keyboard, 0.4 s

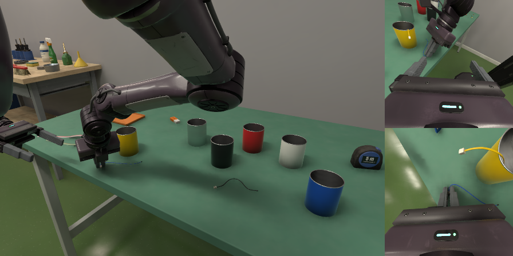R -302 406 652, -26 87 42, 86 1 51, 5. L -420 318 595, 91 38 -18, -13 -14 -98, 110. Camera 421, -1 41 91, 100 3 0

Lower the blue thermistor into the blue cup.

R> d8 r42 s1 e3 x5
